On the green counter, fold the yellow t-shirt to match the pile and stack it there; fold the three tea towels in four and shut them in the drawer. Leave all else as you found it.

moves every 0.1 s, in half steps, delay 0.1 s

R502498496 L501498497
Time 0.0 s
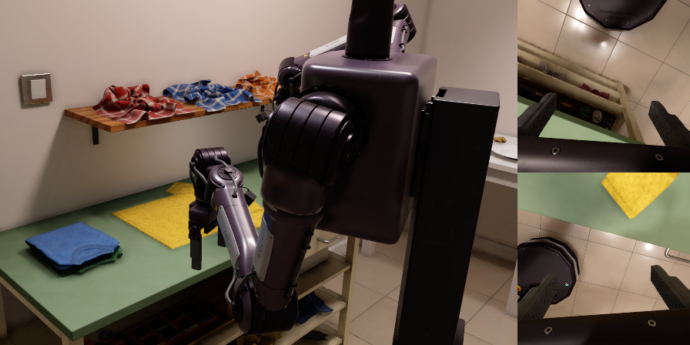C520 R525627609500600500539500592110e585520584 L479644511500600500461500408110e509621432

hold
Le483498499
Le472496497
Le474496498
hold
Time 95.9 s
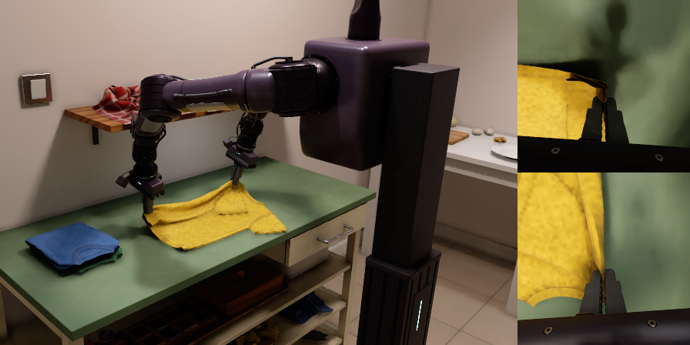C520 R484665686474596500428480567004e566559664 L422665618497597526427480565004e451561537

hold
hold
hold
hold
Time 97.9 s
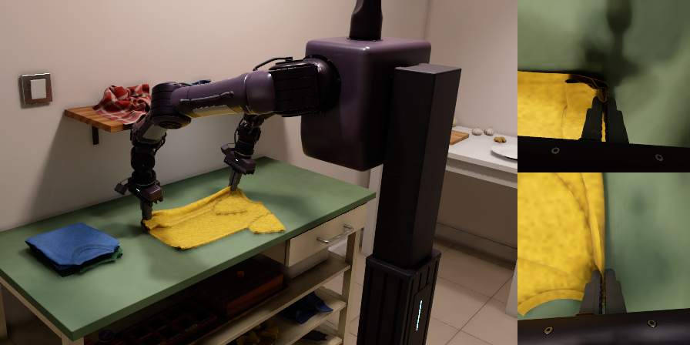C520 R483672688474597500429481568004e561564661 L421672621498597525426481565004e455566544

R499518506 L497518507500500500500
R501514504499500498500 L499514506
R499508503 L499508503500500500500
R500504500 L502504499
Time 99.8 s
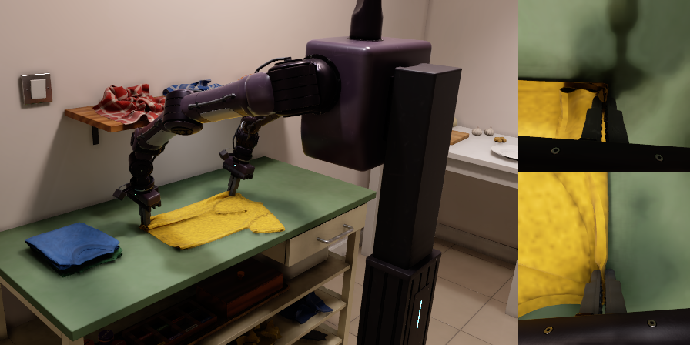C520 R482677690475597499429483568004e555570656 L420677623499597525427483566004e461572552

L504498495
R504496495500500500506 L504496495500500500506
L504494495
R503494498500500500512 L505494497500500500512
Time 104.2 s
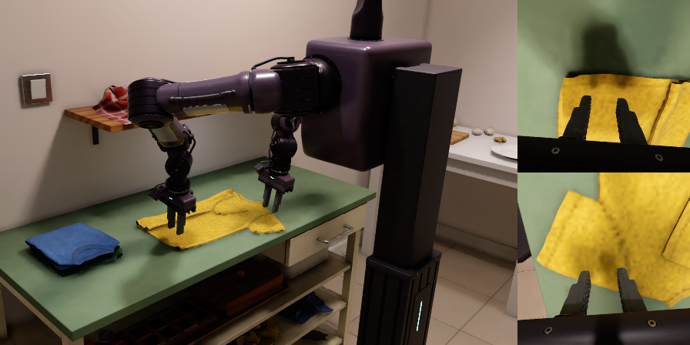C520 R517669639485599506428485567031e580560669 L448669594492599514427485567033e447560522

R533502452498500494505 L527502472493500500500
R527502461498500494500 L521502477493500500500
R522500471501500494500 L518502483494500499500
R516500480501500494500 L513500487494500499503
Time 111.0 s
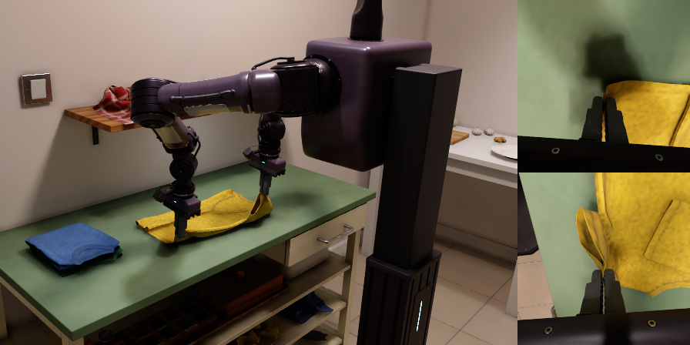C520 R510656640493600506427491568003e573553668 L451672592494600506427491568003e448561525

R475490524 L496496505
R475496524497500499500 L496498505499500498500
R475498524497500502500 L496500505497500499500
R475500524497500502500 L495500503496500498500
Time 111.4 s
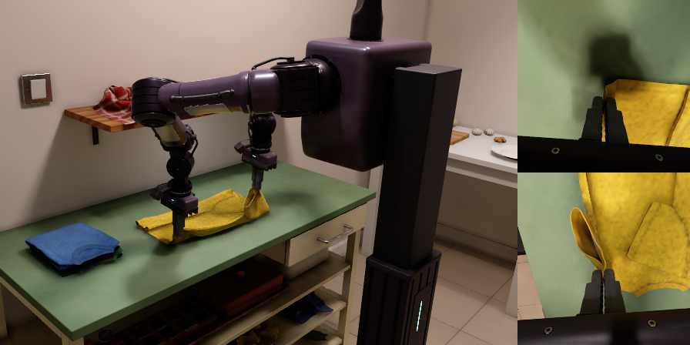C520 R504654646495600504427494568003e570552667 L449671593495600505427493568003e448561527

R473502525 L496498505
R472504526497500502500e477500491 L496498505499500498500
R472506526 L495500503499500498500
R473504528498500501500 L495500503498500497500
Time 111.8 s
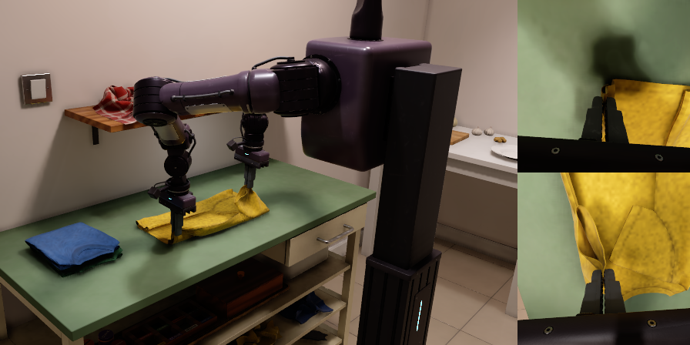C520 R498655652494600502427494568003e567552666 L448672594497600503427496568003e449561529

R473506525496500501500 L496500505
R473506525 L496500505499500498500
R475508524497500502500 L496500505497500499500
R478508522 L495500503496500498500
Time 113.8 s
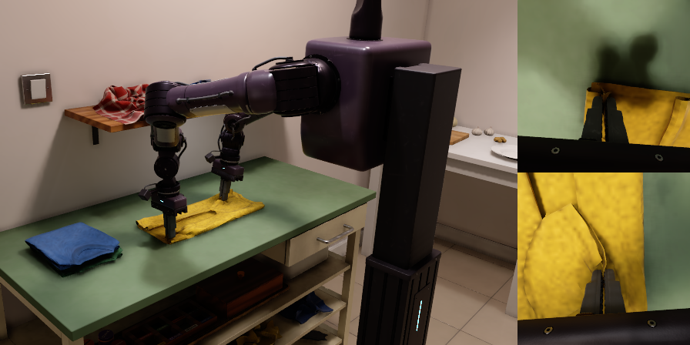C520 R477675671487599493427495568003e547569649 L443676599504600497427505568003e453565540

L503498498
hold
hold
R505498497
R507496496
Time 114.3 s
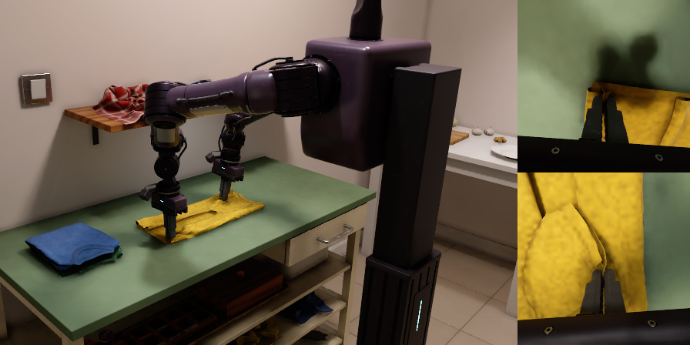C520 R477675671486599494427494568003e548569650 L443676599504600497427505568003e452565540

hold
R506498498
hold
R505498497
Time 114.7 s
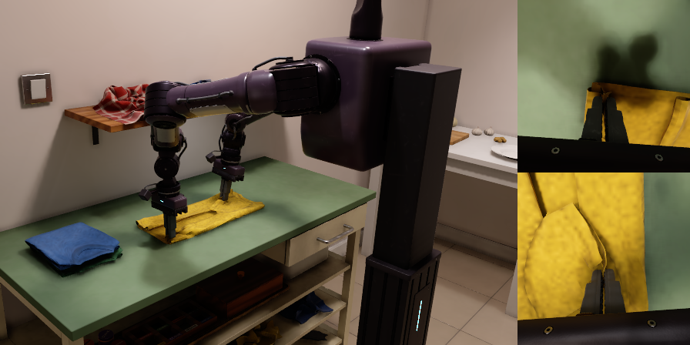C520 R477675671486599494427494568003e548569650 L443676599504600497427505568003e452565540

R505498497500500500510 L502498499500500500510
R504498499500500500505 L502500499501500502504
R503500501501500502508 L500502500502500503507
R502502499 L498504501503500505500
R502502499501500502500 L498502501505500504500
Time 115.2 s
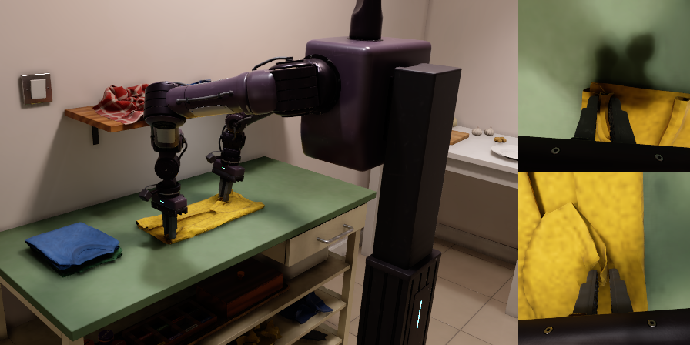C520 R477675671486599494427494568011e548569650 L443677599502600498427503568010e452565539

R503500498501500502510 L500500500504500502510
R504498499501500502509 L502500499501500502509
R504496499501500502500
R505496497501500502500
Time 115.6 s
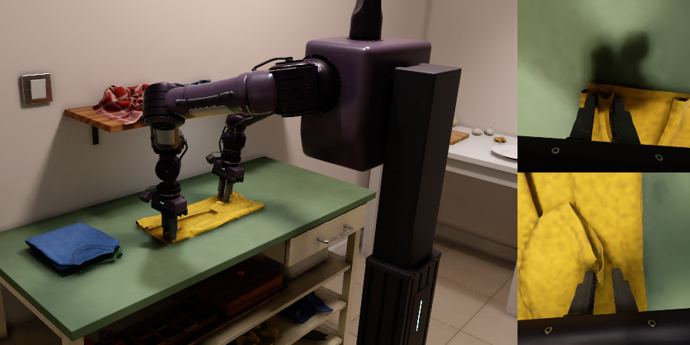C520 R476676671485599495427492568020e549569650 L442677599500600500427500568020e452565538

R503498498504500502500 L500496500501500502500
R502498499505500504500 L500496500502500503500
R500496500504502507500 L498496501505500504500
R499496503504502507503 L498498501505500504503
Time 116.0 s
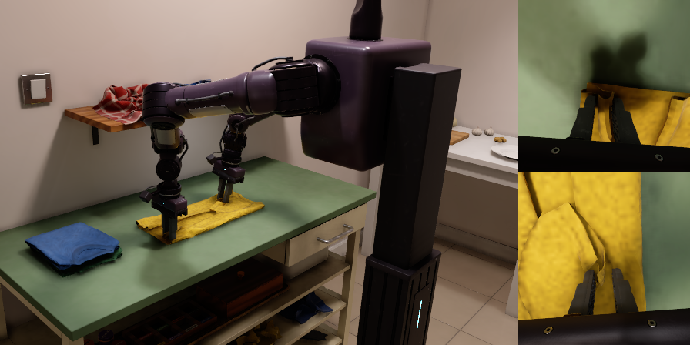C520 R476676672482598498428489568020e550569652 L442677599499600501427498568020e452565538

R498496504506500506500 L498496504
R494496506506500506500 L496496505501500502500
R493496507504500507500 L494496509
R492496510504500507500 L492496510501500502500
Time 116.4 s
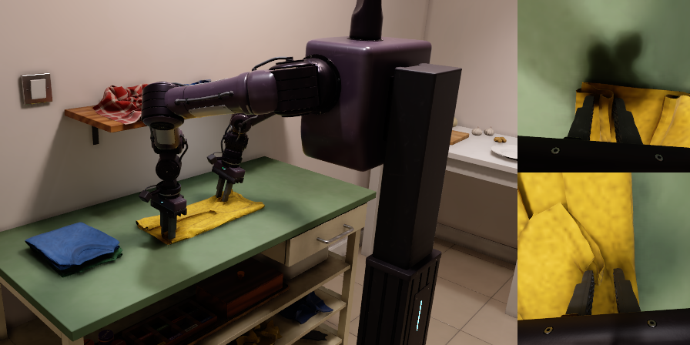C520 R475675673478598502429483568023e553568654 L441677601497600503427496568023e451565537

R492496510506500506500 L491496508502500503500
R492494510506502506500 L488494508
R494492506506502506500 L491494508501500502500
R495492503506500506500 L494492506501500502500
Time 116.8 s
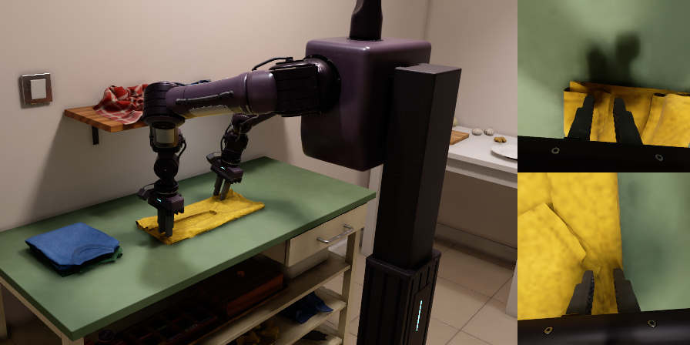C520 R472675676474596506430477567023e553568655 L438676603496600504427494568023e452565538

R500488500503500505500 L498488504
R505480497e502486506 L498480501502500503500
R510470493501500502500 L498470501
R512462490 L498462501503500501500
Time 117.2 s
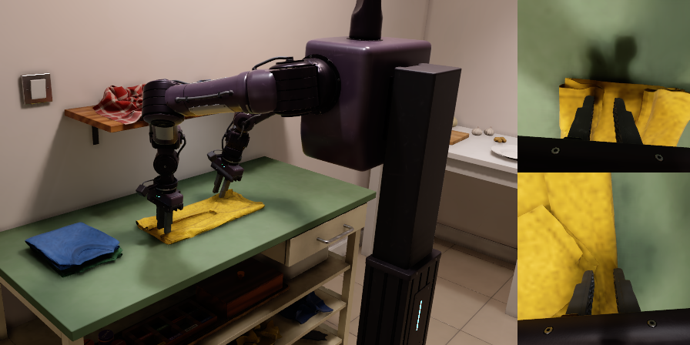C520 R472672676471595508431474567023e555566657 L437673604494600505427492568023e452564538

R514460488 L500460500503500501500
R512462490 L500462500501500502500e496476498
R511468491501500502500 L500468500501500502500
R509478492 L501476502501500502500
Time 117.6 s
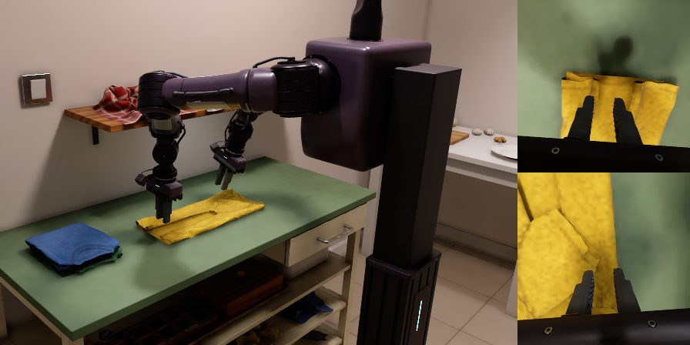C520 R474663673471595508431473567023e560561661 L436665605493600507427490568023e450559535

R505486497 L502488499
hold
hold
hold
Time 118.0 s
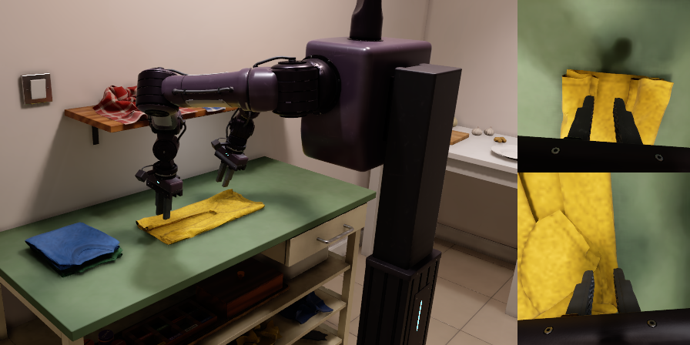C520 R475661673470595509431472567023e562559662 L436663605493599507427490568023e449557535

hold
hold
R502500499
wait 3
R508496495498510501500 L503498501501510504500
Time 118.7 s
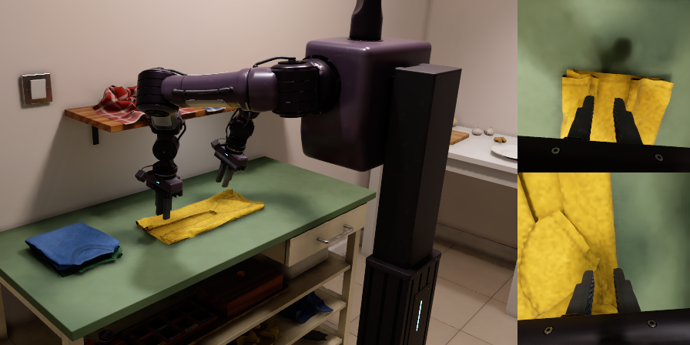C520 R475661673470595509431472567023e562559662 L436663605493599507427490568023e449557535

R516496487498522501503 L502498503500522507503
R523496477496526501500 L502498506500526507500
R528494467496526501505 L503498508500526507505
R534494464497526502500 L504500509500526507500
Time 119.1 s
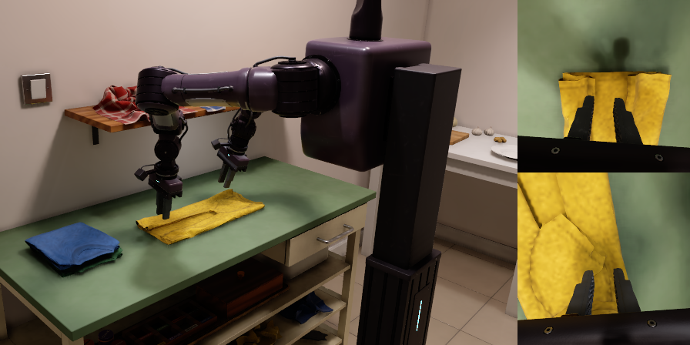C520 R477661670471595510440474576023e564560664 L436663606490599508437487576023e449556535

R534494461497526502500e517498508 L506502513500526507505
R532496462496526501500 L505502516500526507500
R526498464496526501504 L505500518502526506500
R521500460496524501500 L506502520502526506500
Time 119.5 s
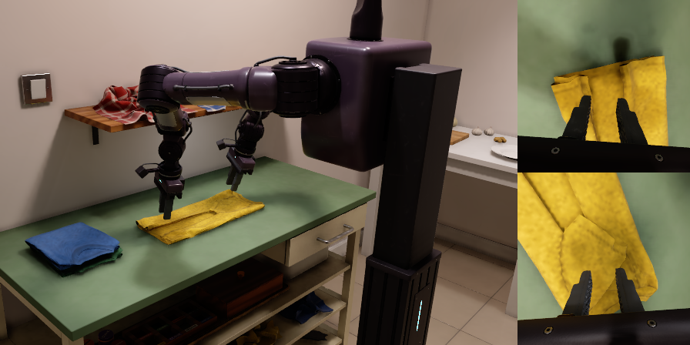C520 R484660662472595514457475587028e569560666 L437663609486598510454484588030e450556537

R515500457496524501500 L506502520500526507503
R508504450496526501500 L506502520500524507500
R498504442497526502503 L507502522500524507500
R492506433496524501500 L505502523501526509500
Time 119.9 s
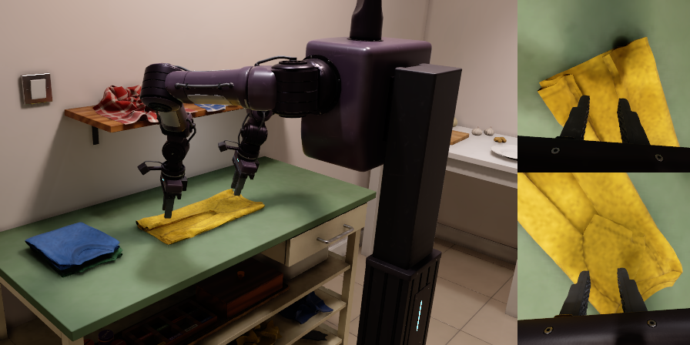C520 R487661653474595515475478594032e569563665 L438664613484598514473482595033e451555541

R487508429496524501500 L504502521501526509504e510496522
R485510426497526499500 L506504520502526506500e510494522
R481508424498526501504 L506502520502526506500e509500521
R481508424497526502500 L508502519500526507500e509502518
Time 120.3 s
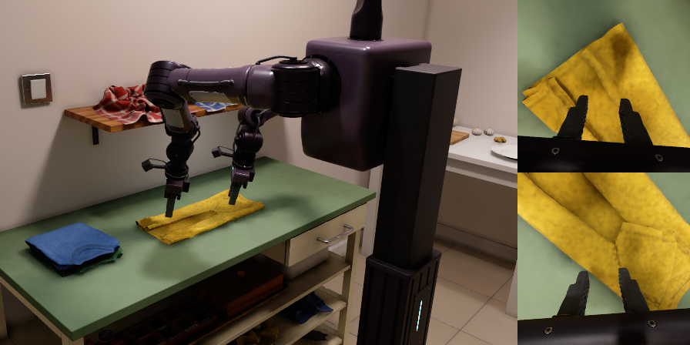C520 R484663638477596517494481598035e561568660 L439665619481597518494481598037e453554545

R479508428496526501500 L508500519500524507504e508510516
R479508432496526501500 L507500517500524507500e505514508
R481508438497526502504 L504502514500526507500e504512507
R483506449497524502500 L505502511500526507500e504508507
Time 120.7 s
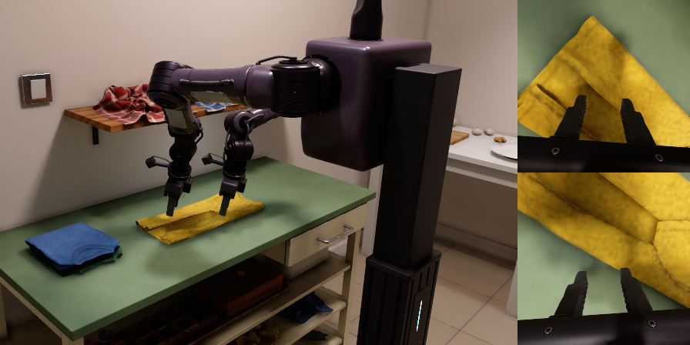C520 R480665622480596519514484598039e550574650 L440666623480596521514481597041e454555547

R488506456496524501500 L507500510500526507503e503508505
R492502469497526502500 L505498508500526507500
R497500481497524502500 L503498505502524506500
R499500491498514501500 L502498503502514503500
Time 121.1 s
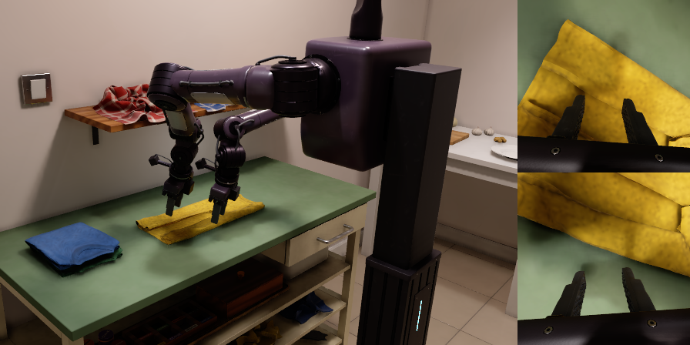C520 R476666612483596520533487593043e544577642 L441667625480595525534483592044e454556547

hold
hold
hold
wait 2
R503498501
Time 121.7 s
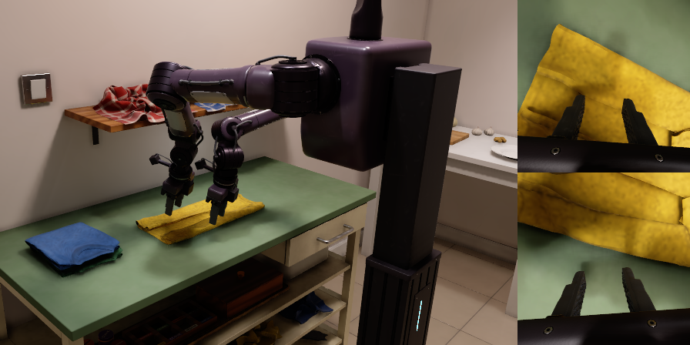C520 R476666611484597520539487591043e543578640 L441667626480594527540482590044e454555547

L504498499
hold
R503498501
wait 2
B500505497
B500514491
B501524483
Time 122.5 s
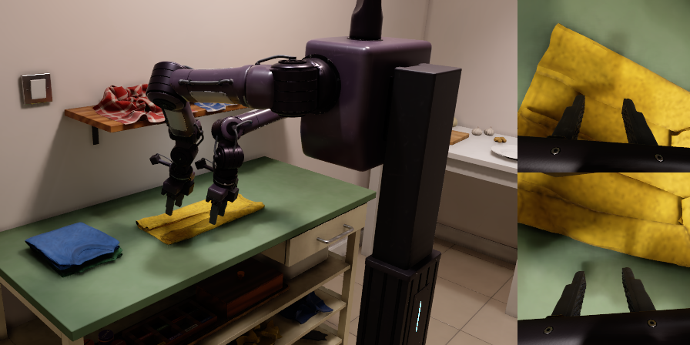C520 R475666611484597520539488591043e543578640 L441666626480594527540483590044e453555546

B501533477
B501542473
B501548468
L499498496 B502553464
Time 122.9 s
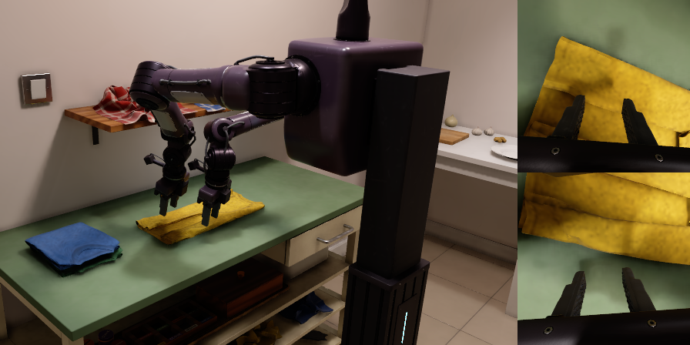C520 R469666607485597521546488588043e540578632 L436666624482594529547483587044e444555544

B503556462
B503558461
B502558460
B502557461
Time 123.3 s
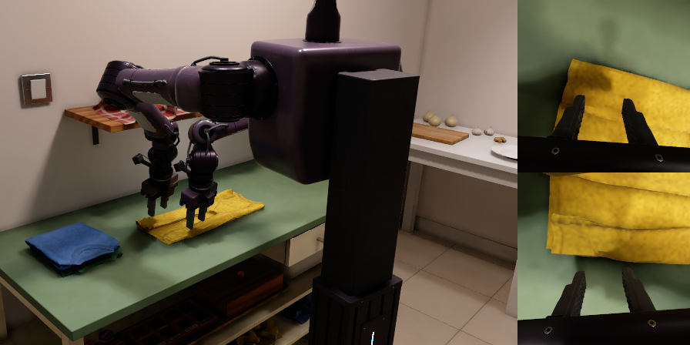C520 R459666601488597523556487582043e533578618 L428666622486594531557482580044e427555542

B502553464
B502548468
B502542472
B501534477
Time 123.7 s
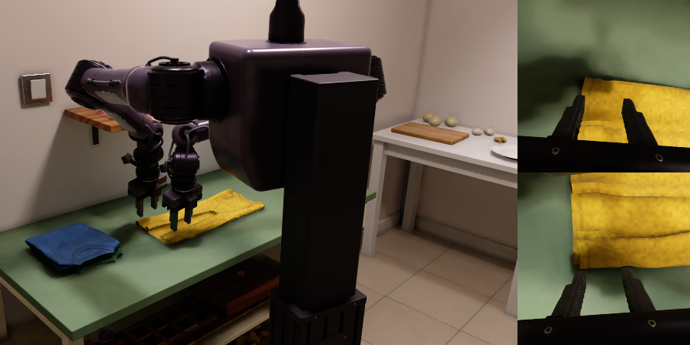C520 R449666597491597524565487575043e524578605 L421666621489594532565482574044e411555542

B500525482
B500515489
B500506496
hold
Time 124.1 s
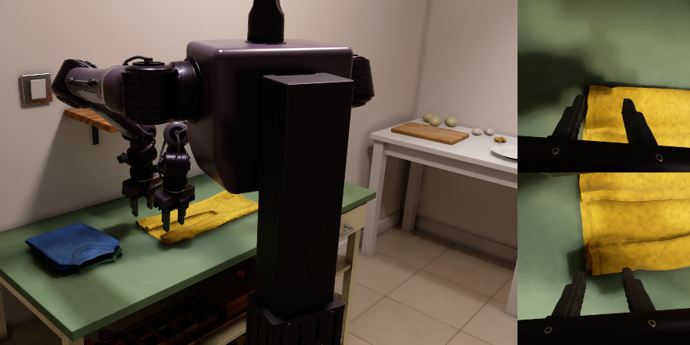C520 R445666596492597525568487572043e520578600 L418666621491594533569482571044e403555543

hold
hold
hold
R499502498499500498500 L499502498498500501500
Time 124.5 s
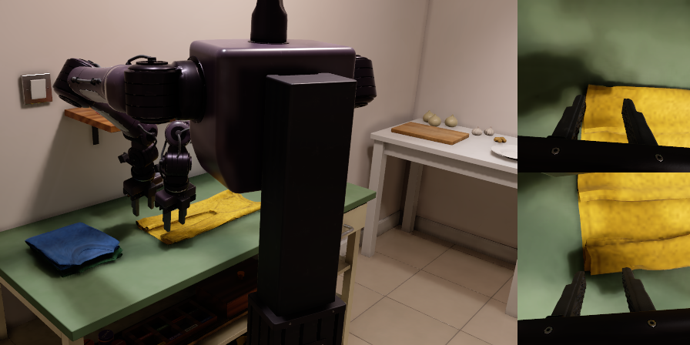C520 R446666596492597525568488572043e520578599 L418666622491594532569482571044e403555543

R500506500 L502506499e509514506
R498512501497502499500 L500510500496502501500e509526506
R496518501496502498500 L497516499e509524503
R493520500496500498500 L497520499496500501500e515524509
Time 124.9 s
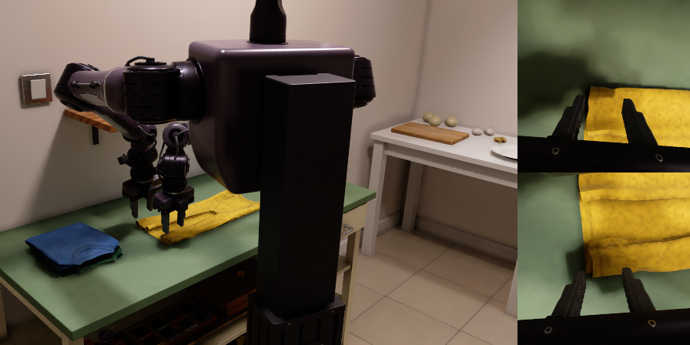C520 R445669596493597523569488572043e519579599 L418669622490595530569484571044e404558543

R493522500496500498500 L496522501496500501500
R494524502 L497524499496500501500
R495522503499502498500 L497520502496500501500
R497520499498502497500 L500518500496502501500
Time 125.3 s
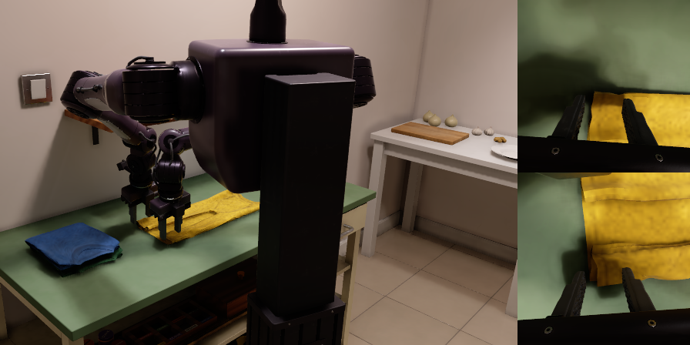C520 R443674597495598521569488572043e515580596 L416674622490596527569487571044e406562544

R499516498496500498500 L499514498
R502510499 L501512497498500501500
R502508499 L502510499
R502508499 L503508498
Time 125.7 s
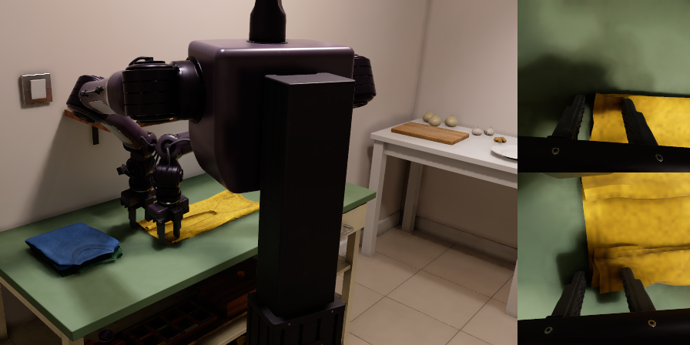C520 R442678597497598519569489572043e513582593 L416678622490596525570489571044e409565546

R502506499 L501506497
R503504498 L502504499
R503504498500500500497 L502502499500500500496
R506504501502500499500 L503504501502500499500
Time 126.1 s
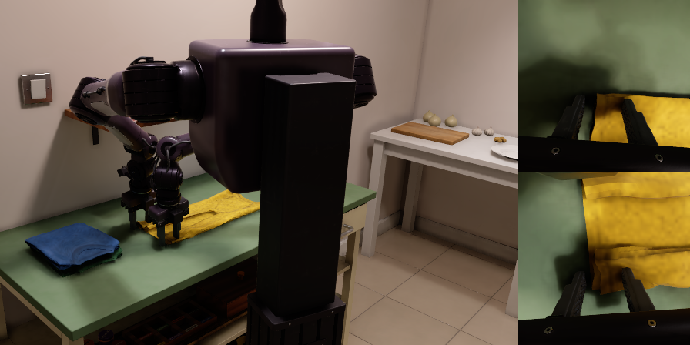C520 R442679597496598519569489572043e513582592 L416679622490596525570489571044e410566546

R507502503503500498492 L504504502503500498491
R508502504 L507504503503502498500
R508502504502502496495 L509502506502502496495
R510502508504502495500 L510502508504502495500
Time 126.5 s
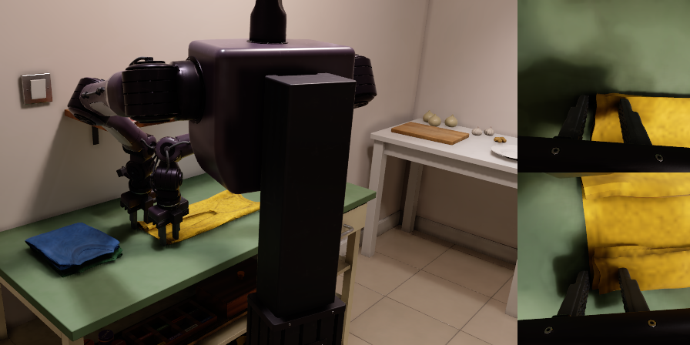C520 R442679597497598520569487572030e513582592 L416679622491596526570488571031e410566546

R509502506505500497495 L509502506507502496494
R510502508505500497500 L510502508
R510502508503502498495 L508502504503500498495
R511502509 L509502506
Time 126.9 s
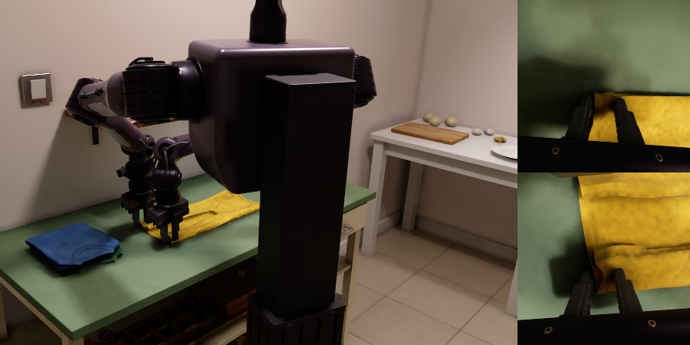C520 R443679598500597523569484571020e511582591 L417679623493596528570484570021e409566545

R510502508502500499495 L508502504502500499495
R509502506 L509502506
R509500506502500499492 L508500504500500500492
R510500508502500499492 L512500507502500499492
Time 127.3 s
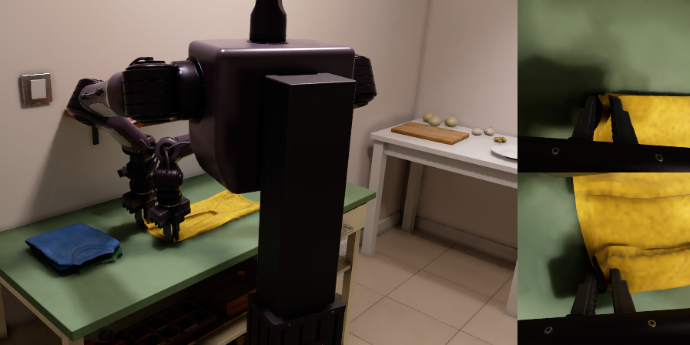C520 R444679599500597523569483570010e512582592 L418679624494596529570483570010e409567545

R510500508 L509500506500500500495
R508500504500500500495 L508500504
hold
R506500501
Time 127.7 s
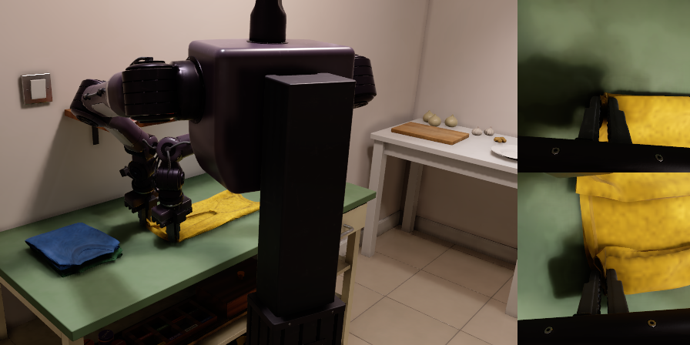C520 R445679600500597523569483570007e513582593 L419679625494596529570483570005e411567546

hold
hold
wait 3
R504496499499498503500 L504494499503500501500
R504488499499498506500 L504488499504498502500
